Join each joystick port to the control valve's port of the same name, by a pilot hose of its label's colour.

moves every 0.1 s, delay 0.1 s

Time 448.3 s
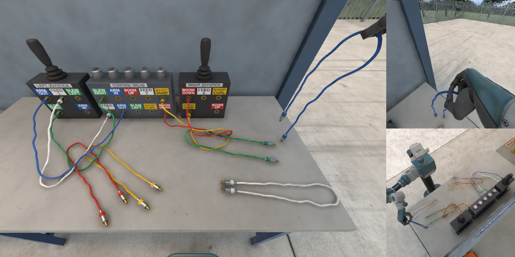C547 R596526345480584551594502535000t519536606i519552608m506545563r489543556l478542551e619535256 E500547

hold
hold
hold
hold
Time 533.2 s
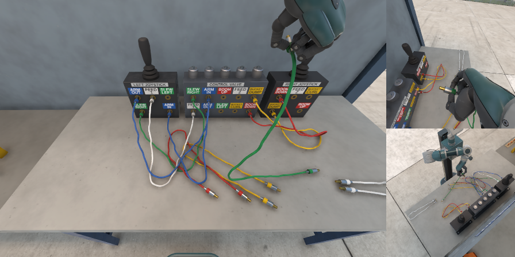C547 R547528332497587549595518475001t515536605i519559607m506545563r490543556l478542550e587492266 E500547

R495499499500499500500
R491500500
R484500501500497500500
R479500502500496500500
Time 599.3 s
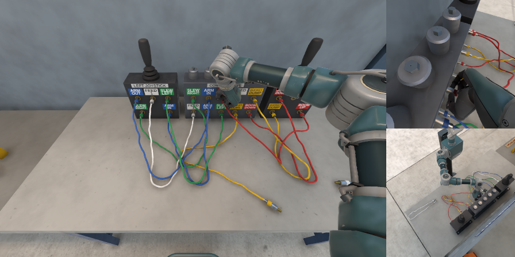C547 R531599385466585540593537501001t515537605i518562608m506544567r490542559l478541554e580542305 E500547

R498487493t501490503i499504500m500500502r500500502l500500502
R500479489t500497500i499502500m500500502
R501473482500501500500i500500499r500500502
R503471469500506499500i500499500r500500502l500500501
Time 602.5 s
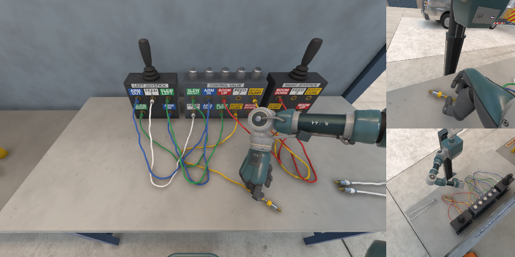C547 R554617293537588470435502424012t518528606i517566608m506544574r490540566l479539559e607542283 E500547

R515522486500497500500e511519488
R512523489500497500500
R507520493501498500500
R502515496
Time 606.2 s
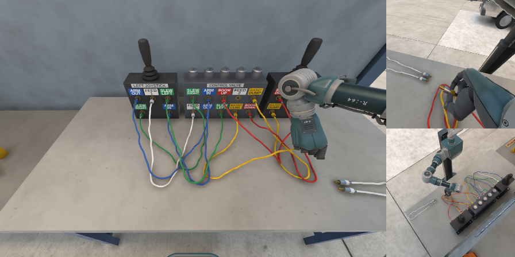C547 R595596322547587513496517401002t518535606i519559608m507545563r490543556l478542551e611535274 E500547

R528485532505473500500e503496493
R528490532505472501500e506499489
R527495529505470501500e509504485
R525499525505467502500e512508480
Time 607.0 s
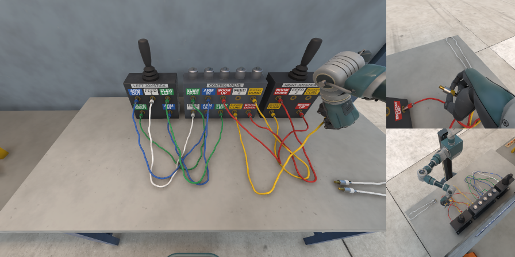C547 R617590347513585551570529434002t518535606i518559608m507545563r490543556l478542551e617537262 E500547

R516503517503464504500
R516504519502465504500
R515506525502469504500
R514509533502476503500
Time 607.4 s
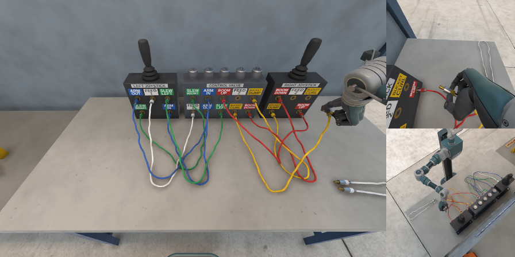C547 R623591355481583552591535478002t519535606i518559608m507545563r490543556l478542551e621543254 E500547

R508512536501485502500
R499514534501493501500
R494513527
R494510517
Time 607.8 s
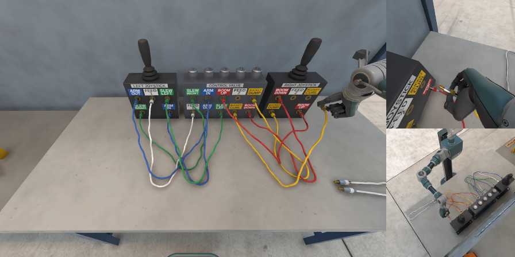C547 R627595367467582546593538500002t519535606i518559608m507545563r490543556l478542551e618542262 E500547

R496506508t502525482i506474478
Rt501521486i505477482m500501499r500501499l500501499
Rt501517489i505480485m500501498r500501498
R498499499t500513492i503483489
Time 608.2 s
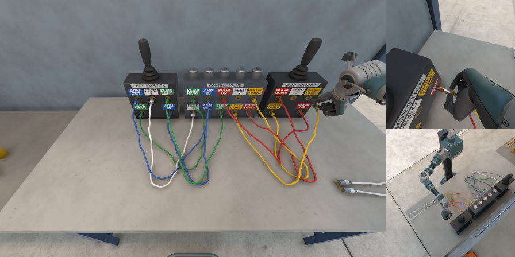C547 R625599374466582547593538501002t518535606i519558608m507545562r490543556l478542550e616542267 E500547

Rt500512493i503485490
Rm500500501r500500501
hold
hold
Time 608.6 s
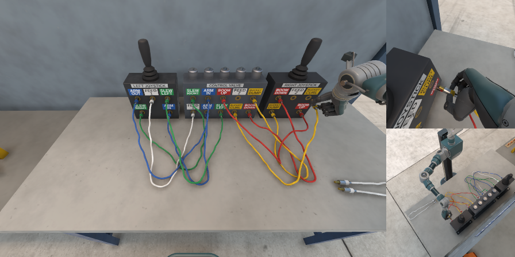C547 R625599374466582547593538501003t518534606i518558608m507546561r490544554l478543550e616542267 E500547

hold
Rl501499501
hold
R499500501498500500500
R500501506495500500500
R499501510495500500500
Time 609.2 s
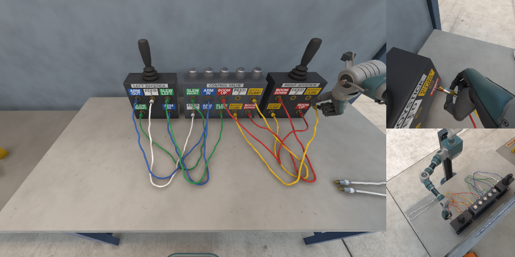C547 R625600375466583545593538500003t518534606i518558608m507546562r490543556l478542550e615542268 E500547

R498501511496500500500
R498500508
R499499505
R499498504e495499507
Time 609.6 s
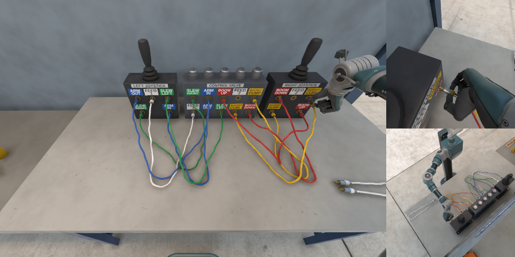C547 R625600379466585541592538498003t518534606i518558608m507546562r490543556l478542550e611541275 E500547

R499499503e495498507
R499499502
hold
hold
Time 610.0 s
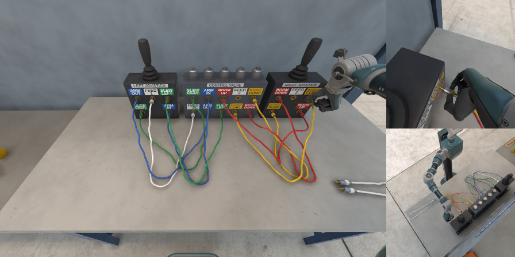C547 R625600380466584541592538498003t518534606i518558608m507546562r490543556l478542550e610540277 E500547

R499499499
hold
hold
R498497501500499500500
R498495502
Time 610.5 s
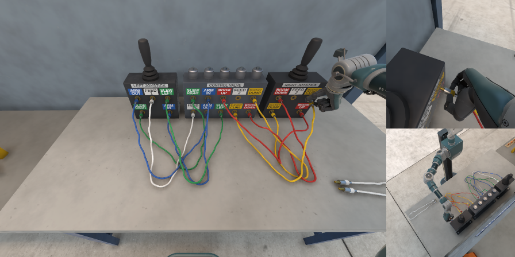C547 R625600381466584541592538498003t518534606i518558608m507546562r490543556l478542550e610541277 E500547

R498494502500498500500t501514493i504484489m500499501
R499494501t501517490i504481486
R497495504t502520488i505479484
R495496507t503523485i506477481
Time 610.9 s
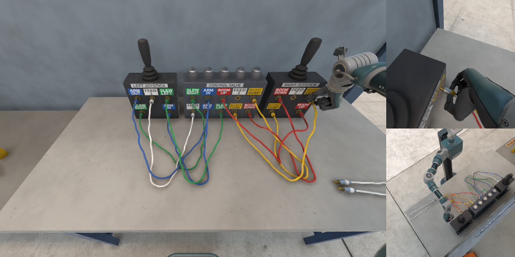C547 R625599381465585540592538500003t517534606i518558608m507545563r490543556l478542550e609540278 E500547

R493496511t504525483i506475478
R491496514501499500500t505527481i507473476
R490495514
R489495515t506526483
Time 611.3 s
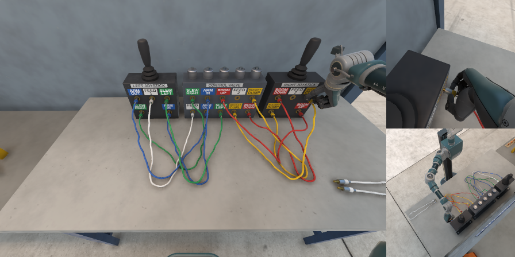C547 R624599384466585540593538499002t515535605i518559608m507545563r490543556l478542550e607541282 E500547

R489494516t507525482i507472477
R489494515
R490495512
R492495511
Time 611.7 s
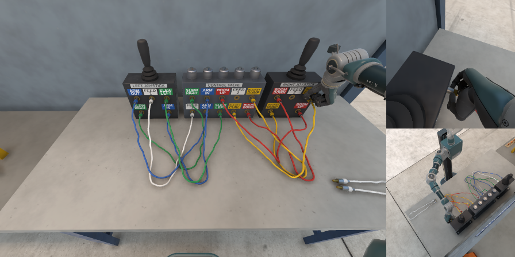C547 R623599387466585540593538498000t513538604i518562608m507545563r490543556l478542550e604541285 E500547

R494495507
R495496503
R495496502
hold
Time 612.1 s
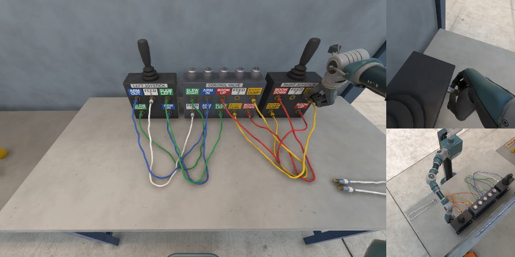C547 R624599386466585540592538499000t513538604i518562608m507545563r490543556l478542550e605541284 E500547

hold
R496497501t506518489i505475484
R498498497t502506497i502490496
R499498496t499500500i500500501
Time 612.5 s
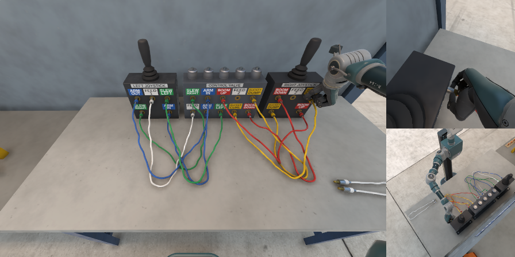C547 R624599386465585540592538499000t513538604i518562608m507545563r490543556l478542550e606541283 E500547

R498497497t499499499i499501500
R497493497t499498500i499502500
R497488495t500497500i500501499
R495479489t500493502i500503499m500500502r500499501l500499501
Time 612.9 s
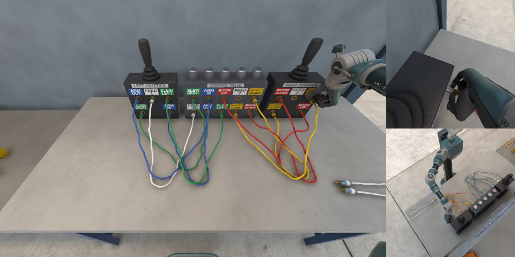C547 R625598384465585540592538500003t513537604i517565610m507545563r490543556l478542550e607540281 E500547

R493471483t502493502i500502497m500499506r500499502l501497503
R489465473500497499500t503495501i500500498r500498506l500499504
R484465465500492498500t504497500i500499499m500500506r500499504l500499504
R478470457501484497500t503499500m500500506r500498506l500500506
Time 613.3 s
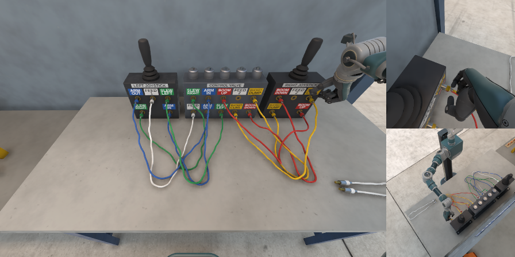C547 R622587378465585540593538502011t514529606i517568607m507544568r490542558l478539553e611537273 E500547

R472478454502477496500t502499501r500499505
R469488453503472495500
R468495454503469494500
R468501456504467495500m500500501r500500501l501500501
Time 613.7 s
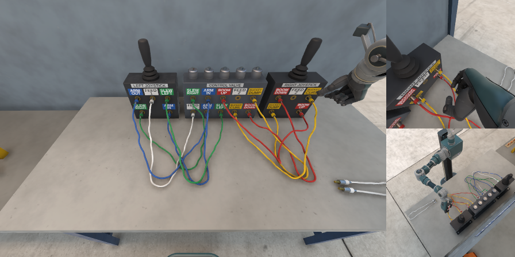C547 R612578360460586532590531530012t517528606i517567607m507544573r490540565l478539559e620541254 E500547

R468504458505466496500
R468508459505466496500
R467510459506466497500
R467513459506467498500e499531463
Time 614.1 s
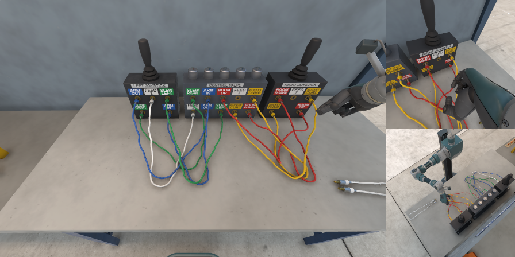C547 R599579342455587517568521570012t517528607i517567607m507544574r490540566l479539560e624552237 E500547

R467514459506468499500e497531465
R468515462505472500500e495530470
R471516466504478500500
R478512475503487500500
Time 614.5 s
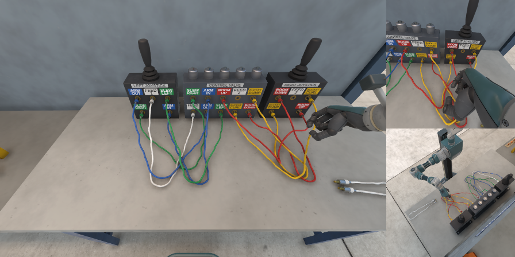C547 R585585325453588504531513594012t517528607i517567607m507544574r490540566l479539560e623564224 E500547

R486508483
R493504491
R497502497
hold
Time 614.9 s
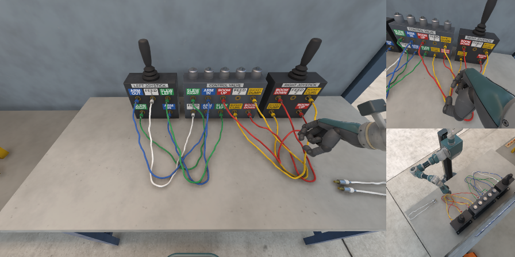C547 R579589317452588501521510597012t517528607i517567607m507544574r490540566l479539560e622570217 E500547

hold
hold
hold
B500498500
B499494500
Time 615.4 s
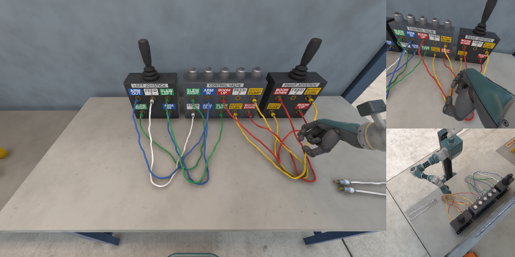C547 R579589317452588501521511597012t517528607i517567607m507544574r490540566l479539560e622569218 E500547

B498487500
B498480500
B497473500
B497468500
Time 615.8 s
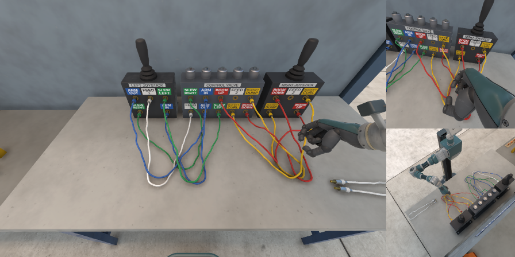C547 R580589317452588501521510597012t517528607i517567607m507544574r490540566l479539560e622569217 E500547

B496463500
B496459500
B495455500
B495452500
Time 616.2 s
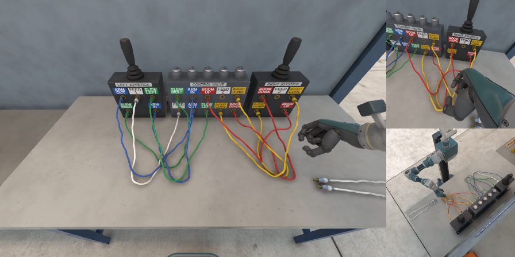C547 R579589317452588501521511597012t517528607i517567607m507544574r490540566l479539560e622569217 E500547

B494451500
B494450501
B495450501
B495451500
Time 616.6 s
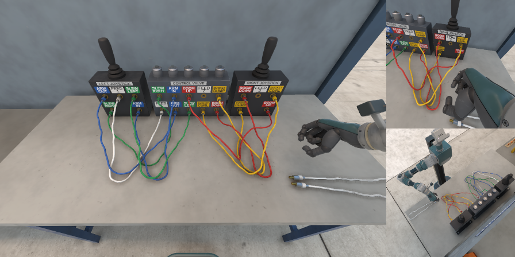C547 R579589317452588501521511597012t517528607i517567607m507544574r490540566l479539560e621569217 E500547

B495454500
B495457500
B496460500
B497465500
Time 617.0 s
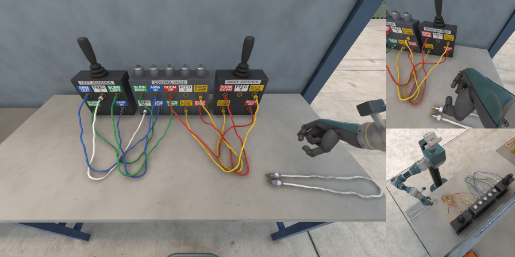C547 R579589317452588501521511597012t517528607i517567607m507544574r490540566l479539560e621569218 E500547

B497470500
B497476500
B498483500
B499490500
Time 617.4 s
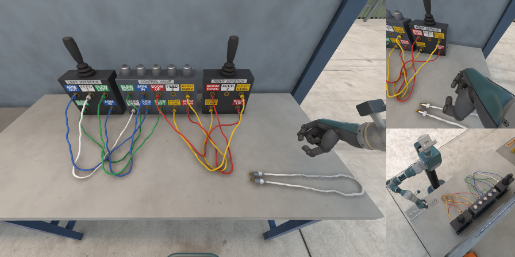C547 R579589317452588501521511597012t517528607i517567607m507544574r490540566l479539560e621569218 E500547

hold
hold
B500500500
R499503499
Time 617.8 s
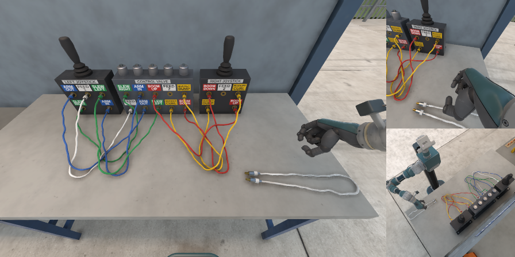C547 R579589317452588501521510597012t517528607i517567607m507544574r490540566l479539560e621569218 E500547

R499507498501499500500
R497512497502497500500
R495517497502496500500
R494524496502496499500
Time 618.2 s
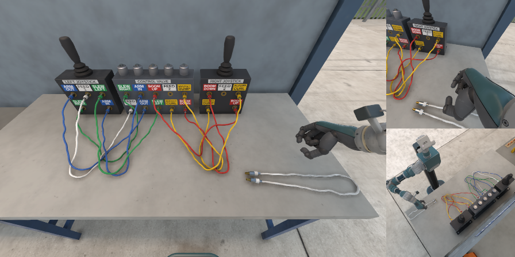C547 R578592317452588501519509598012t517528607i517567607m507544574r490540566l479539560e621570216 E500547

R492529496503495499500e496509488
R490535495504495500500e495508488
R489539494504495500500e497498488
R488542494503495500500e502482493
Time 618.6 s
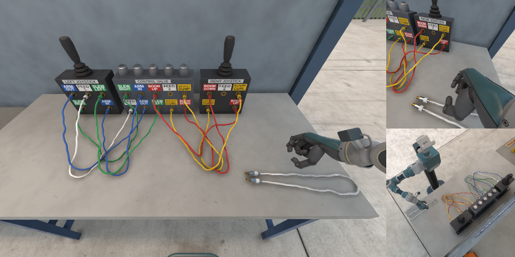C547 R576604316453588501512505599012t517528607i517567607m507544574r490540566l479539560e620572212 E500547

R488542495503496500500e505474501
R488538497e506475510
R488532499e506481515
R490523500e504488516
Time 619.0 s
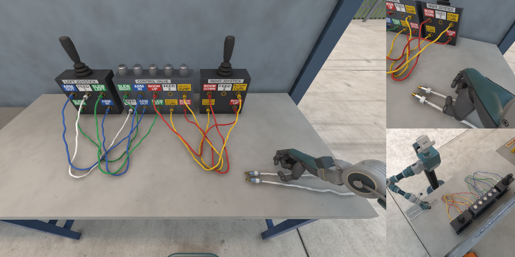C547 R571622314453588501506502600012t517528607i517567607m507544574r490540566l479539560e621564213 E500547

R493515500e503492511
R495506503e502494511
R495501506500501499500e502495512
R493499510e503494516
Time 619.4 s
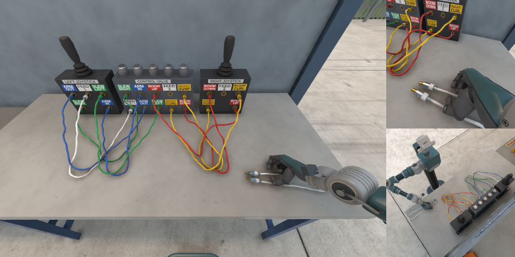C547 R568629314453588502506501600012t517528607i517567607m507544574r490540566l479539560e623559218 E500547

R490500513500501500500e503494521
R487500514500501500500e502496523
R485499512500501500500e502496522
R485499509
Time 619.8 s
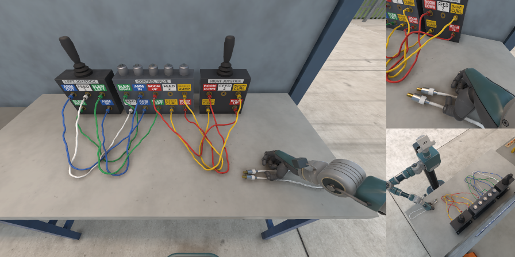C547 R565629319453588502508502600012t517528607i517567607m507544574r490540566l479539560e624557227 E500547

R488500505
R493500502
hold
hold
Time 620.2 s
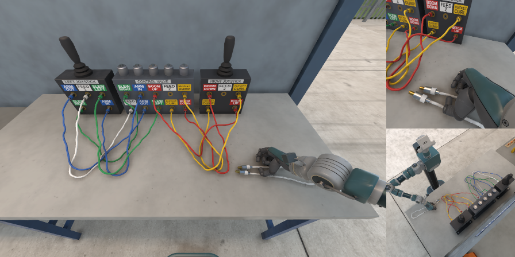C547 R561629322453588502508502600012t517528607i517567607m507544574r490540566l479539560e624556232 E500547

hold
hold
hold
R499501499
hold
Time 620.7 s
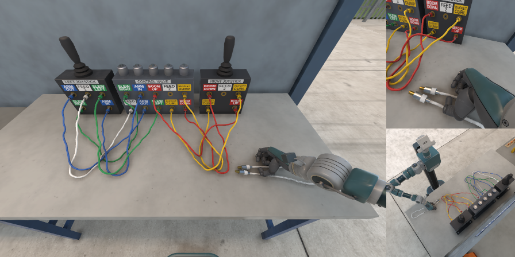C547 R561629322453588502508502600012t517528607i517567607m507544574r490540566l479539560e624556233 E500547

hold
R498500499
hold
hold
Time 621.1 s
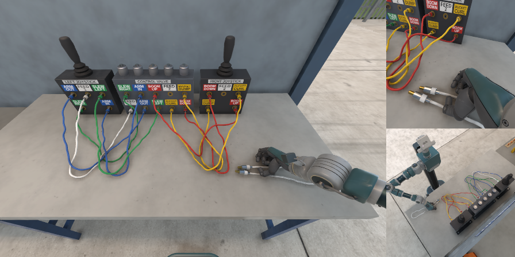C547 R561629322453588502508502600012t518528607i517567607m507544574r490540566l479539560e624556233 E500547

hold
R499498498508501499500
R499496496516501498500
R499495492518500498500
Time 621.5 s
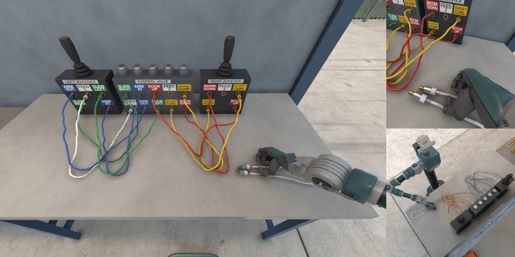C547 R561629322453588506508498600012t518528607i517567607m507544574r490540566l479539560e624556231 E500547

R498495489516500499500e496515469
R497497487511500500500t499499500e495519468
R496498485e495514473
R497500484t499498500
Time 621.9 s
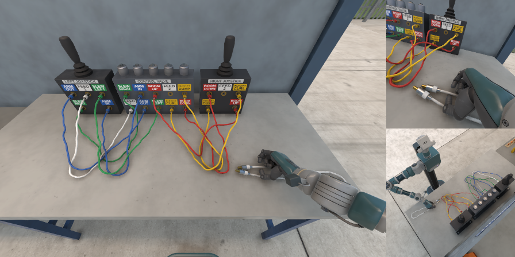C547 R560627319455586525508477597011t518529606i517567607m507544574r490540566l479539560e623561221 E500547

R498500485
R498500488
R498499491
R499497495498500500500
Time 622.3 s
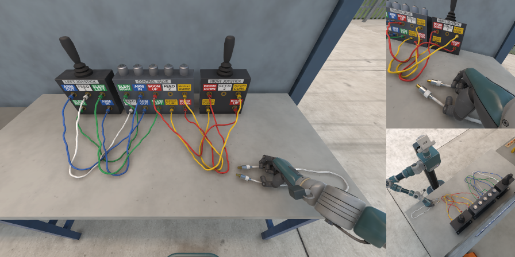C547 R560627314455586525508476597012t517528606i517567607m507544574r490540566l479539560e622563213 E500547

R499495499494500500500
R497494504491500500500
R495495508489499501500t500501500
R493498512490498501500
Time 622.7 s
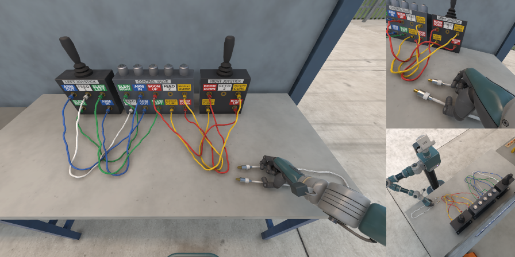C547 R560625313455587519509483598013t517527606i517567607m507544574r490540566l479539560e623558216 E500547

R490500514491497501500
R487502514492497500500
R485504513492497500500
R489504509495498500500
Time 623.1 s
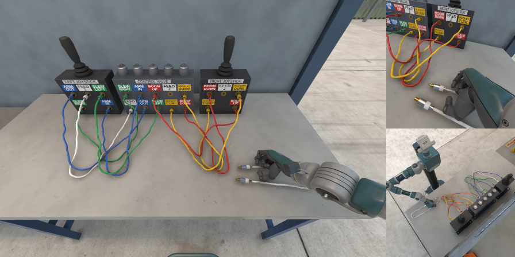C547 R556625318453588505505497600012t517528606i517567607m507544574r490540566l479539560e624556228 E500547

R494501503498499500500
hold
R499499498
R498500499
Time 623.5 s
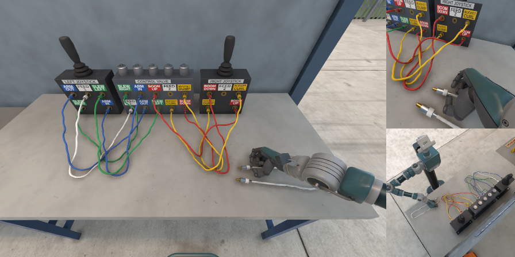C547 R553626320453588500503502600012t517528606i517567607m507544574r490540566l479539560e624556234 E500547

R492503499500499500500
R485507498500498500500
R486510498
R491511498
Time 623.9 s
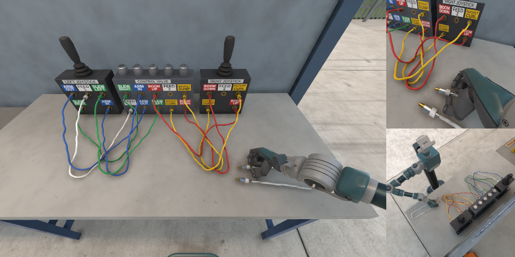C547 R551627320453588499502502600012t517528606i517567607m507544574r490540566l479539560e624556237 E500547

R496507498
R498503498
Ri500500501m499500501
hold
